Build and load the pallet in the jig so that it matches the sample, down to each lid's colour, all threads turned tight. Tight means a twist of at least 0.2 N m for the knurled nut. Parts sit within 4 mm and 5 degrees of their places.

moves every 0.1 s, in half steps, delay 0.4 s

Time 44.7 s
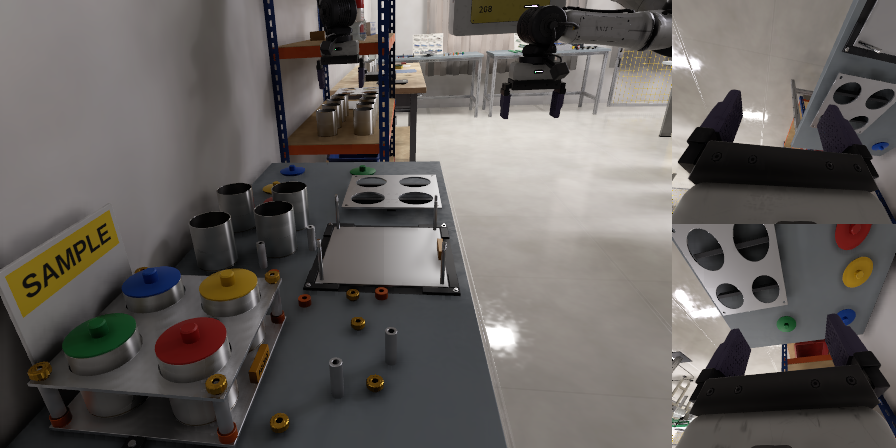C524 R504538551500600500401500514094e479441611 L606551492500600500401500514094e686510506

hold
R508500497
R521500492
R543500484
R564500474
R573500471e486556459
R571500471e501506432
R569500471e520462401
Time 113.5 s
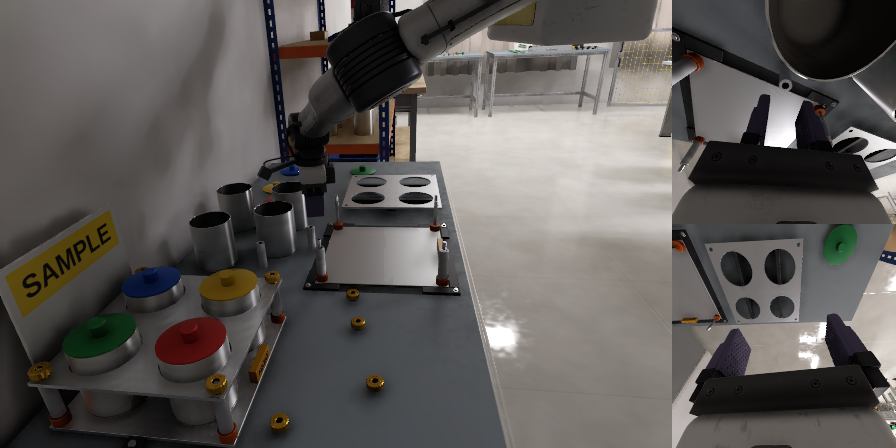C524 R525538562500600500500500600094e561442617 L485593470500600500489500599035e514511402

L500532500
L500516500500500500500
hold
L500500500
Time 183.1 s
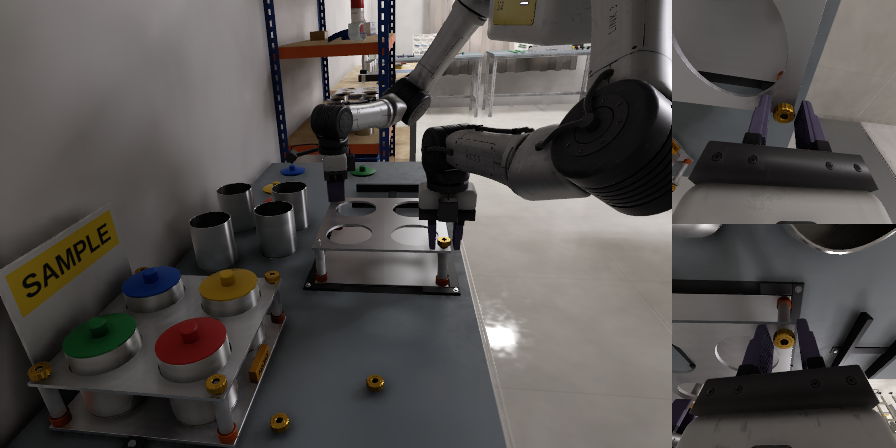C524 R497594493500600501483499599032e548549557 L546594426500600500600500494032e570530350

R500500500500382498500 L500502500500382500500
R498500500500382500500 L500500500498382500500
R500500500500382500500 L500500502500382500500
R502500500500382500500 L502500500500380500500
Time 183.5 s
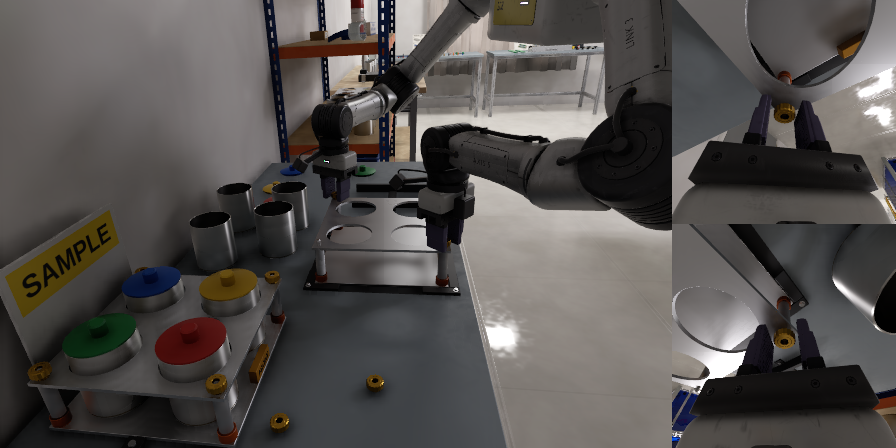C524 R497594493499600500415499552032e540542562 L546593426500600500570500571032e578535352

R500498500500382500500 L500500500500382500500
R500498500500382500500 L500500500498382500500
R500500500500382498500 L500500500498382500500e557534545
R500500500500380498500 L500500500500382500500
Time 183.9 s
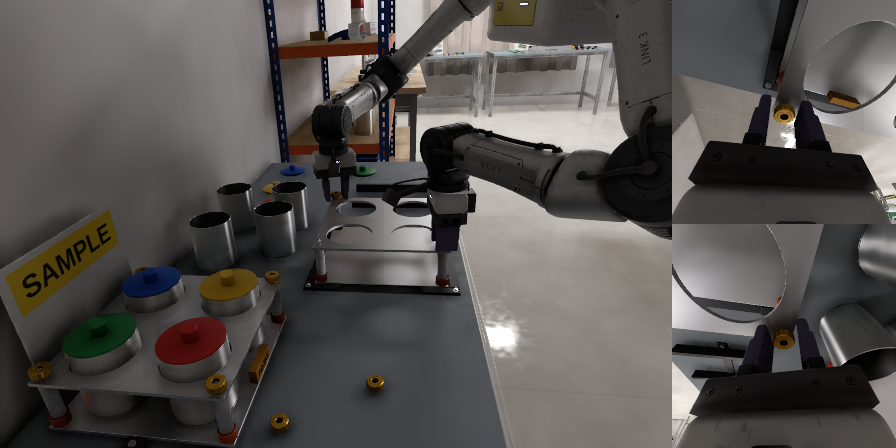C524 R497594493500600500404500471032e533535565 L546593426500600500493500600032e587542356

R500500500500380500500 L500500500500382502500
R500500500500382500500 L500502500498382500500e564536572
R500500502500382500500 L502502502498382500500
R498498500500382500500 L500500502500382500500e557530591
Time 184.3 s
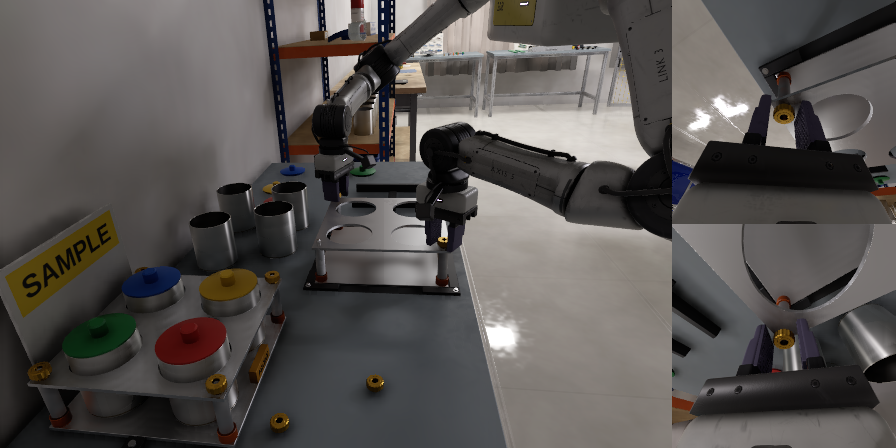C524 R497594493500600500459500409032e528527566 L546593426500600500420500560032e599549364

R500498500500384500487 L500500502500386500487
R500500498500420500500 L500500500498422500500
R500500500500466500500 L500500500498466500500
hold
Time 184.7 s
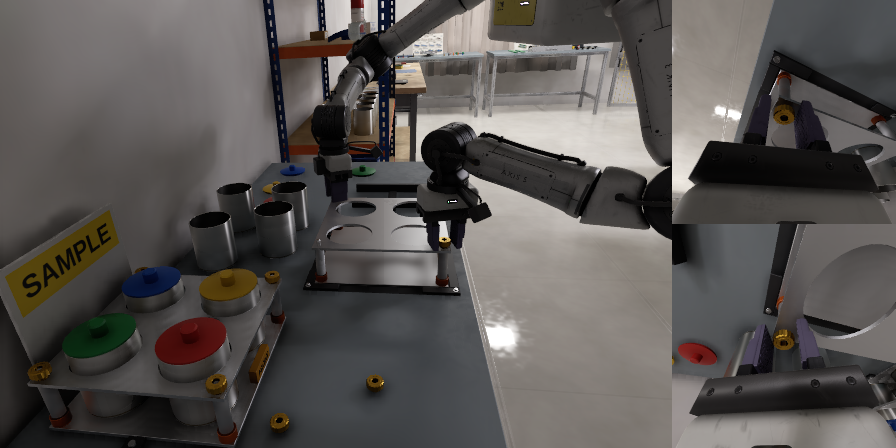C524 R497594493500600500542500409032e523520566 L546594426500600500402500479032e612556379

hold
hold
R500500498500502500495 L500500500500504500500
R500500498500538500500 L498500500500538502500e482492460
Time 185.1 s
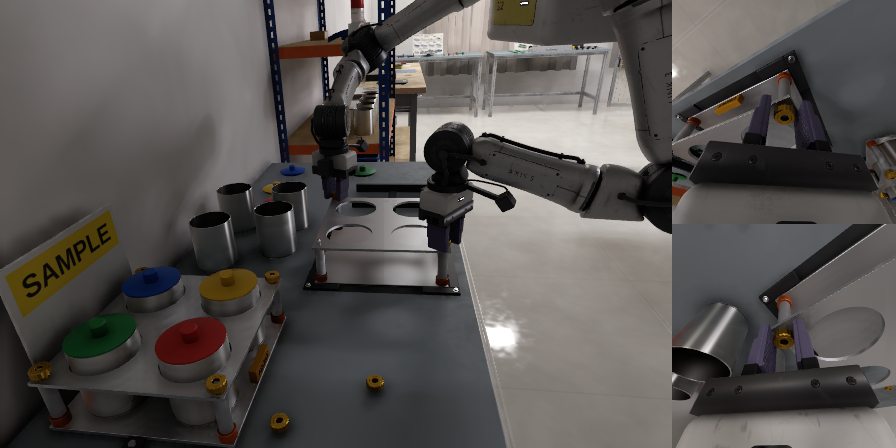C524 R497594493500600500584500446023e520516565 L547594426501600500429500430032e620560393

R500500498500584500500e510516503 L498500500500584502495
R500500498500612500500 L498500500500612500500
R500500498498618500500 L500500500500618500500
R500500498498618500500 L500500502500618500500e435464416
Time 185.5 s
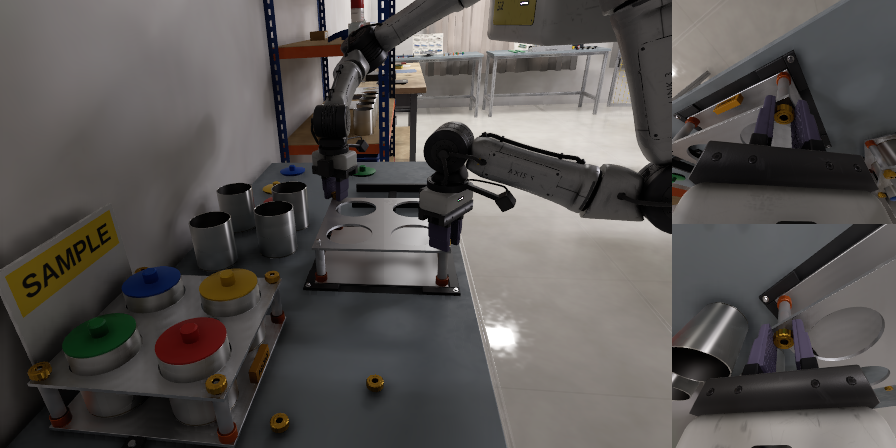C524 R497594493500600500584500446023e520516565 L546594426500600500428500430023e620560393

R500500498500620500500 L500500502500620500500
R500500498500620500500 L500500502500620500500
R500500498500620500500 L500500500500620498500
R500500498500620500500 L500500500500618498500
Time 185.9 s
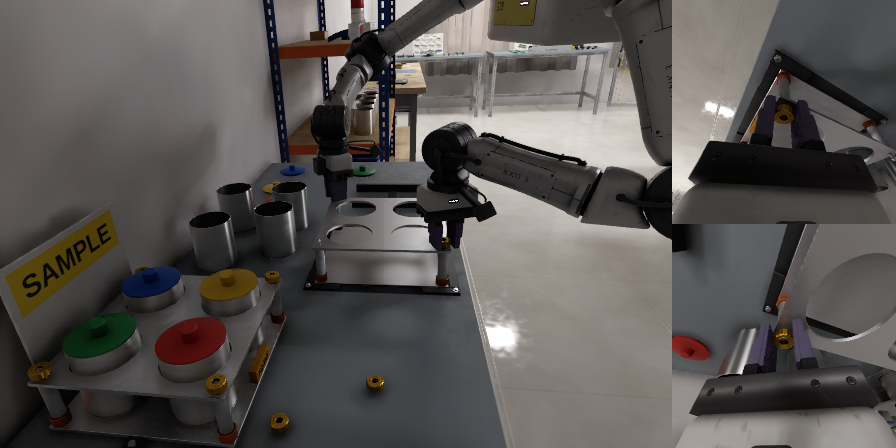C524 R497594493500600500530500405023e523521566 L546594426500600500400500492023e610555376

R500500500500618500500 L502500500500618500500
R500500500500618502500 L502500500500618500500
R500500500500620502500 L502500500500618500500
R500500500500620500500 L502500500500618498500
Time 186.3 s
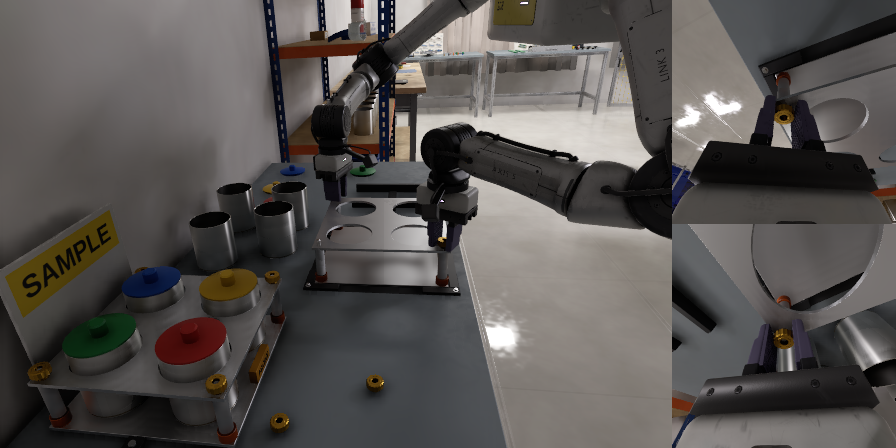C524 R497594493500600500448500415023e528528566 L546594426500600500429500570023e597547362

R502500500498620500500 L502500500498620498500
R502500500498618500500 L502500498498620500500e450468481
R502500500500618500500 L502500498500618500500
R502500498500618500500 L502500498500618500500
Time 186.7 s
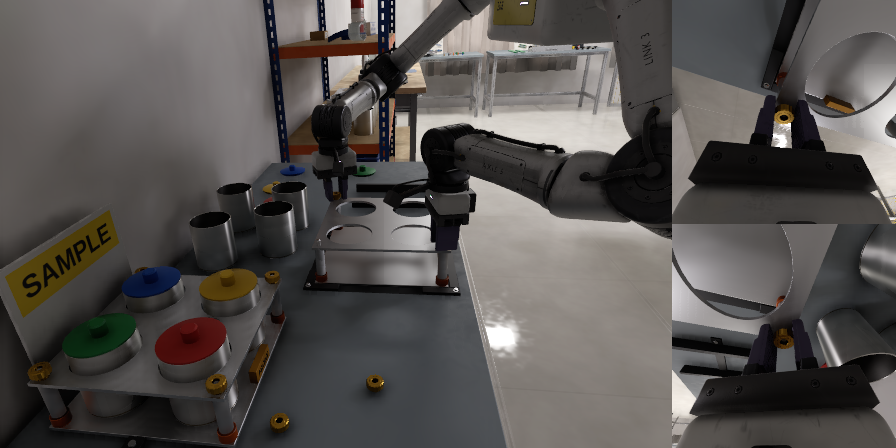C524 R497594493500600500401500483023e534535565 L546594426499600500505500600023e586540355

R502500498500620500500e532532477 L500500498500618500500
R500500498500618500500 L500500498500618500500
R500500498500618500500 L500500498498620500500
R502500498500618500500 L500500498498620500500
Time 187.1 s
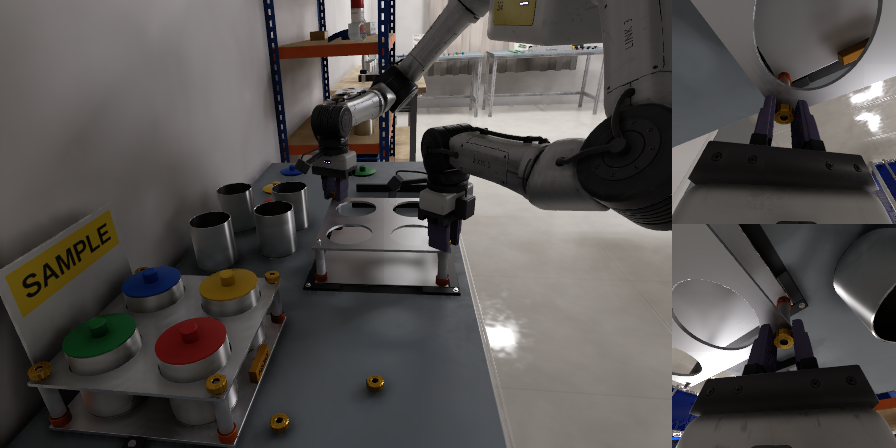C524 R497594493500600500429500571023e543545560 L546594427500600500585500553023e574533351

R502500498500618500500 L500500498500618500500
R500500498500620502500 L500500498500618500500
R500500498500620502500 L500500498500618500500
R500500498498618500500e539524452 L500500498500618500500
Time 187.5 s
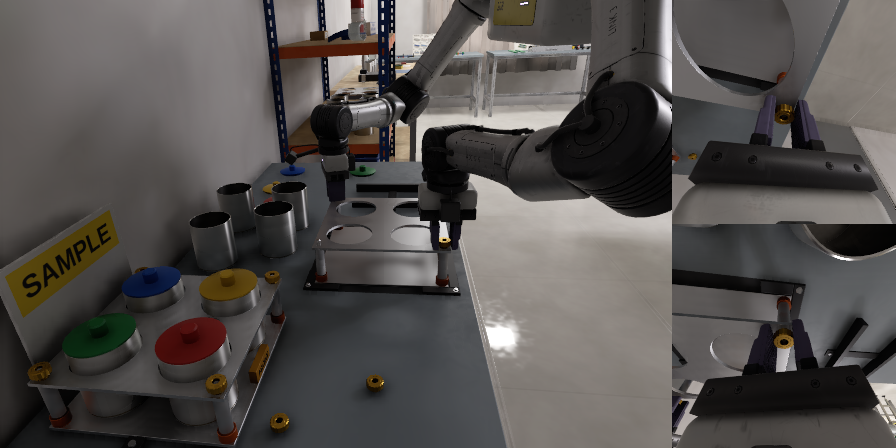C524 R497594493500600500496500600023e549550556 L546594427500600500598500481023e568529350

R500500498498618500500 L498500500500618500500
R500500498500618502500 L498500500500620502500
R500500498500618502500 L498500500500620502500e456472506
R500500498500618500500e536512436 L498500500500618500500
